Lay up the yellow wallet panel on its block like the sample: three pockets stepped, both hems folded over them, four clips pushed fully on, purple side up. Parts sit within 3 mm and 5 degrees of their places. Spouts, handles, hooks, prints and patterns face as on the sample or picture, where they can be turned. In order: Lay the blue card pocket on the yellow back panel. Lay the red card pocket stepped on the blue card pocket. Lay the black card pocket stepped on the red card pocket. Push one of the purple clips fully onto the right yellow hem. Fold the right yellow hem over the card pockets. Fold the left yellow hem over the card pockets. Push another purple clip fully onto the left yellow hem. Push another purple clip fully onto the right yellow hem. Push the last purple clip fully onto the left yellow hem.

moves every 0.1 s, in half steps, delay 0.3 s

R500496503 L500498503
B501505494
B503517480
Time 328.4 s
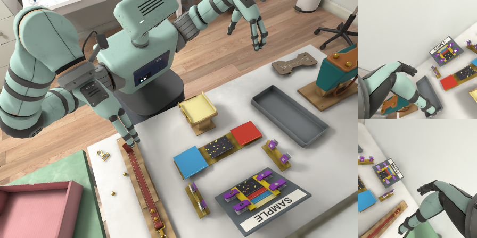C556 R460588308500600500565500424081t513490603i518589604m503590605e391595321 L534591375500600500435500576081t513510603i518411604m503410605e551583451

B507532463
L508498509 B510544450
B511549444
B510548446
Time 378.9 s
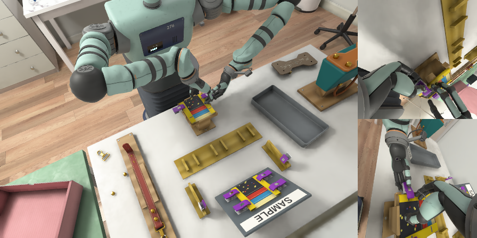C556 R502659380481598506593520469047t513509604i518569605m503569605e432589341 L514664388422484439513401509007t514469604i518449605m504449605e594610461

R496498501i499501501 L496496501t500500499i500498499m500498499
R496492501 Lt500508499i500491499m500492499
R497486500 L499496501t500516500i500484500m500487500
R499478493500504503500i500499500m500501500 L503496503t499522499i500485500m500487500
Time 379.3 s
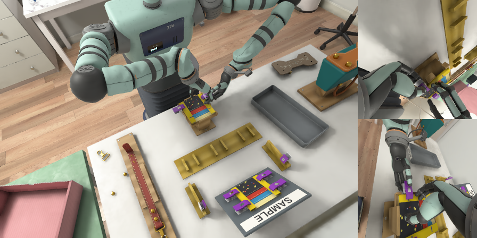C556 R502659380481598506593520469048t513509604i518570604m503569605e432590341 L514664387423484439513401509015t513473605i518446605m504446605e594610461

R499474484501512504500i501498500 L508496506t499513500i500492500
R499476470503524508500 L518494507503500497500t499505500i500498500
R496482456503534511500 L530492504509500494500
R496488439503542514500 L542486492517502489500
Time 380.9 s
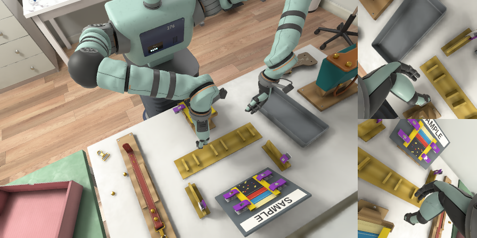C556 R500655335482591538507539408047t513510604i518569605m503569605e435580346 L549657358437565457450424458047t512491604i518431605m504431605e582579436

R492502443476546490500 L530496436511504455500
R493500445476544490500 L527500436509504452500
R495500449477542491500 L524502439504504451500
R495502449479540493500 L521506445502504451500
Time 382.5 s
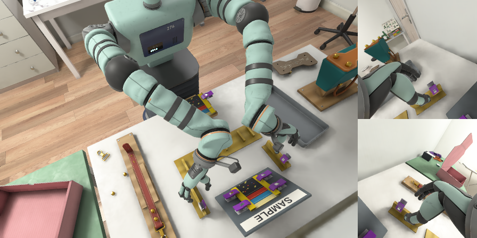C556 R497658288515595473412501453047t513510604i518569605m503569605e452590350 L569659324514595472411500455047t512491604i518431605m504431605e542589395

R500496503
hold
hold
hold
hold
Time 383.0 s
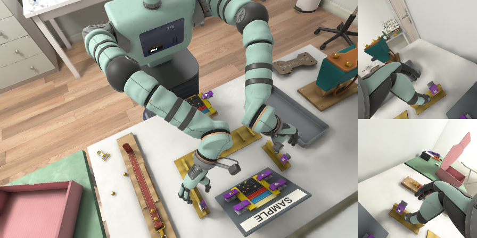C556 R497659288515595472411501454047t513510604i518569605m503569605e453591350 L569659324514595472411500455047t512491604i518431605m504431605e542589395

hold
L500496506
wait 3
R500502497t500505500i500495500m500495500 L501502499t500494500i500505500m500505500
R501508493 L504508493
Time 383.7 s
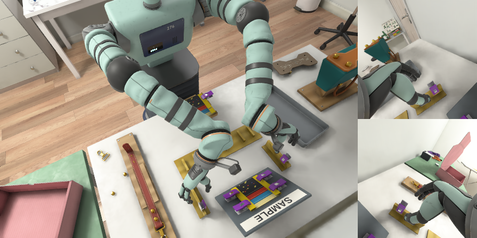C556 R497659288515595472411501454047t513510604i518569605m503569605e453591350 L569659324514595471411500455047t512491604i518431605m504431605e543589396

R506516489501500501500t500505500i500495500 L507516487i500505500
R509522486t500504500i500495500m500495500 L507522484499498499500t500496500i500505500m500505500
R509524486t500504500i500495500m500495500 L507524487t500496500m500505500e494564489
R504522490i500495500m500495500 L506522492i500504500
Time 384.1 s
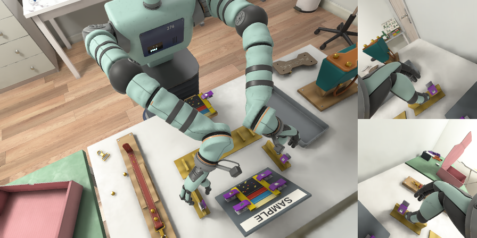C556 R498661286515595473411501454039t513514604i518565605m503565605e455595350 L570661322514595472411500455038t512486604i518435605m504435605e542593394

R501514496499498501500t500504500i500495500m500495500 L503516497t500496500i500504500m500505500
R499508499t500504500i500495500m500495500 L499510501t500496500i500504500m500504500
R497502503t500504500i500495500m500495500 Lt500496500i500504500m500504500
R497498506499500499500t500504500i500494500m500495500 L499498504t500496500i500504500m500505500
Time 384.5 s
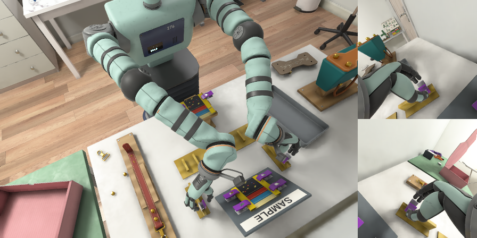C556 R500666283514595473411500454031t513517604i518560605m503560605e458602351 L572666319515595472411500454030t512483604i518439605m504440605e541602393

Rt500504500i500494500m500495500 Lt500496500i500504500
Rt500504500i500499500m500495500 Lt500496500i500504500m500505500
Rt500504500m500501500 Lt500496500i500504500m500499500
Rt499504500 Lt500496500i500499500
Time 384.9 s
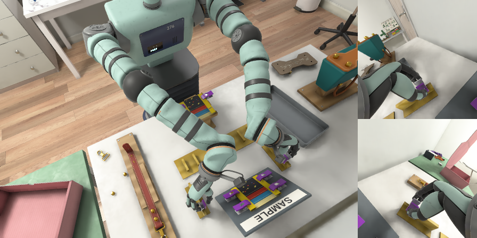C556 R500667282514595472411500454021t513521604i518555606m503555605e459604352 L572667319515595471411500454021t513478604i518444605m504445605e540604392

Rt499504500 Lt500496500i500498500
Rt500504500 Lt500496500
Rt500505500 Lt500496500
Rt500505500 L500496506t500495500
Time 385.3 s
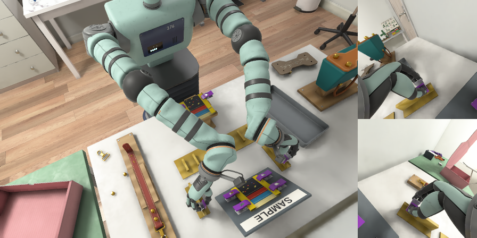C556 R500667282514595472411500454017t513526604i518555606m503555606e459604352 L572667319515595471411500454016t513474604i518445605m504444605e540604392

Rt500504498i499494498m500498499 Lt500496498i500503499m500502499
Rt501512495i499489496m501495498 Lt501489496i500509498m500505499
R497490503t502520491i499484494m501492497 L499490504t502481492i499514496m500508497
R496482504t503521491i499484494 L499482504t502479491i499514495m500508497
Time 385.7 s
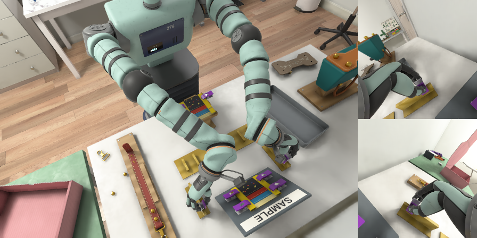C556 R500667282515595472411500454014t513529605i518555606m503556606e459604352 L572667319515595471411500454014t513471605i518444605m504444605e540604392

R494472508504500499500m500494498 L497472508501500504500m500508497
R491462514508500497500t503517493i500488496 L494464514501500510500i500512496
R484458524517502494500 L491460523501498518500
R477462537528504492500m500494498 L489462531504498530500
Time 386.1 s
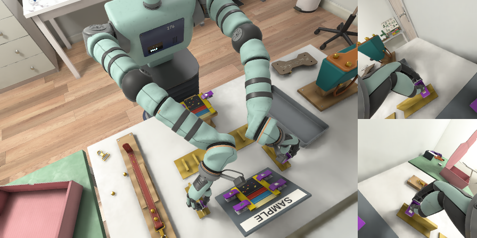C556 R500664283515595474411501454006t512533603i517550604m504552604e458602351 L572665319514595472411499454006t513466603i517448604m503447604e541602393

R470470549537506486500t503518492i499487495 L486470542505498540500
R464478561540508478500 L481478552503496548500
R460488571537508469500e412452474 L474486562497494551500
R459496578533510462500 L469490568491492551500e572462561
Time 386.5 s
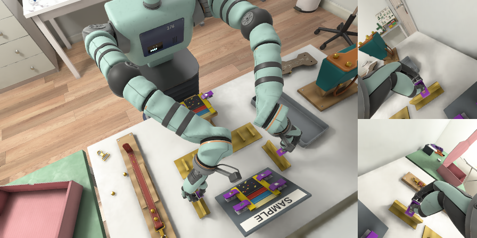C556 R497658289519597488411512456006t512533603i518550605m504552604e453594349 L569658323498596474413485453006t513466603i518448605m503447604e547594396

R457504582530514456500 L463498576486490551500e576468574
R456506583527514453500 L459504580481488549500e580480584
R456510583524514453500 L460510582480488548500
R460508579523512455500 L460508579480488545500
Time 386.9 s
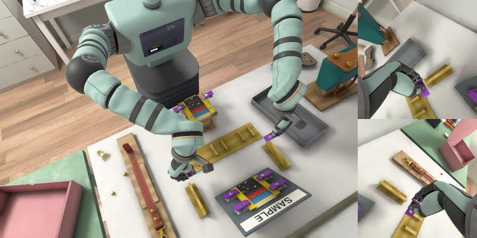C556 R490656305543590510416544469006t512533603i518550605m504552604e432582344 L562656336465588468427453451006t513466603i518448605m503447604e562584408

R464512575523510458500 L462512575481488544500
R470512569520510458500 L463510571480490542500
R474512565517510458500 L462512566477492540500
R477514562514508458500 L460514562476492535500
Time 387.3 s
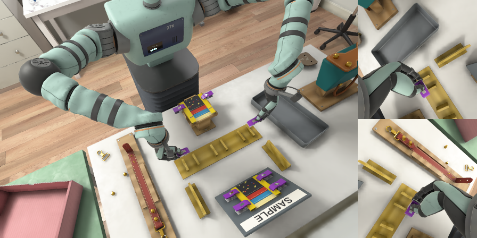C556 R482658323572567517434574487006t512533603i518550605m504552604e405581343 L553657353442565452452424455006t513466603i518448605m503447604e579581428

R481516561509506455500 L457516559472492534500
R486518559506504452500 L453518555469492534500
R491518557504504453500 L455520551466494531500
R496518549504504456500 L456520544466496525500
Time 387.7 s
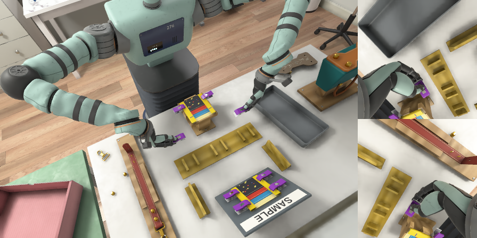C556 R478660336590539518461592500006t512533603i518550605m504552604e385588346 L544660366431537438479408468006t513466603i518448605m503447604e589587447

R497514542503504463500 L462516535469496520500
R498512533500504469500 L469514525476496515500
R498508524499502479500 L477510520483498511500
R499504516500502486500 L483504514487498507500
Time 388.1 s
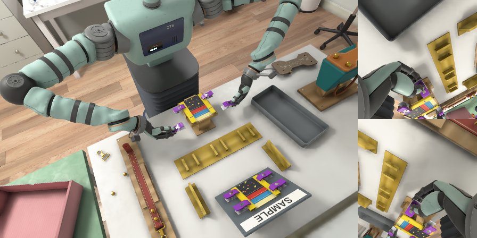C556 R476663348599506515493600504006t512533603i518550605m504552604e373598350 L534663376429506430500400492006t513466603i518448605m503447604e593597460

R500500511
L494498503t503484493i499512495m501507497
R500498503t504518492
L499498501
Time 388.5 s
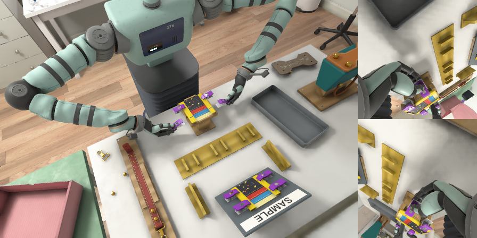C556 R476665352599491513508600503006t512533603i518550605m504552604e368607352 L530664379431492428507400504006t513466603i518448605m503447604e594605465

hold
hold
hold
hold
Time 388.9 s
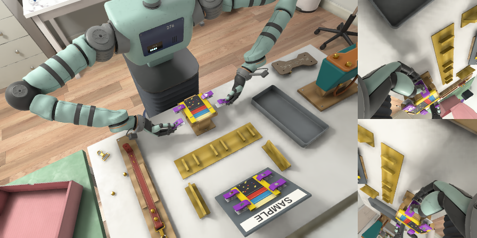C556 R476665352599491513508600503006t513532603i518550605m504552604e368608352 L530665379431492428507400504006t513466603i518448604m504447604e594606465

L497498500
hold
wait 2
R504496504499500501500 L493496499500500497500
R513496507497500503500 L484496496501498496500
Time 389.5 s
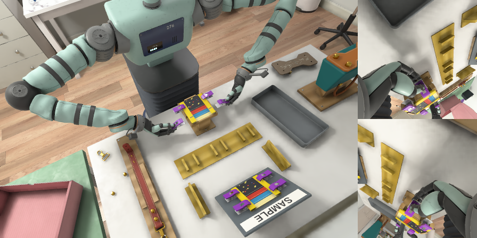C556 R476665352599492513508600503006t513532603i518550605m504552604e368608352 L530665379431492428507400504006t513466603i518448604m504447604e594606465

R521496510499498504500 L477494491503498492500
R523494511497498506500 L477494489504498490500
R524494513 L477494489504498490500
R523494514497500503500 L477496491
